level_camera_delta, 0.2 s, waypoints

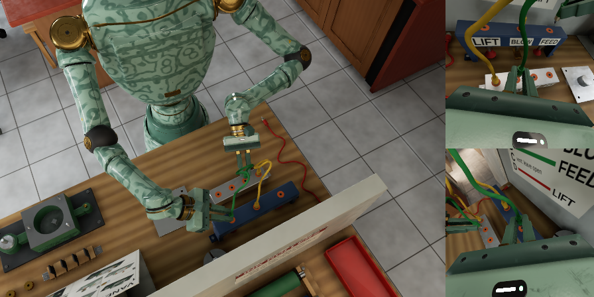R -4 1033 318, 85 52 1, 1 0 -100, 12. L 51 1094 477, 12 53 -84, -99 0 -14, 12. Base. Camera 1185, -2 89 46, 100 2 0

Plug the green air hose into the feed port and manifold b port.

R500501501500500500488 L500500500500500500488 B500500500
